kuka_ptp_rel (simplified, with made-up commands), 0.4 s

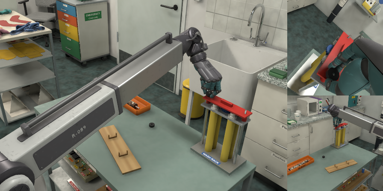R joints -25 100 308 -37 -100 89, 808 234 271, 2 1 -100, 34 -94 -1, 19, tips 16 29 122, 24 62 123, 6 64 122, -8 30 72, -17 30 63. Torso joints 687. Base. Camera 147 -568 818, 37 79 -49, 91 -41 2

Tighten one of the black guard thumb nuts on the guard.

PTP_REL {A1 0.01, A2 -0.17, A3 13.3, A4 0.26, A5 -4.01, A6 5.80}
GRIP(4.7)
SET_thumb({thumb_x -0.5, thumb_y -1.2, thumb_z 0.4})
SET_ring({ring_x 0.3, ring_y -1.5, ring_z -5.4})
SET_little({little_x -0.1, little_y 0.8, little_z -2.9})
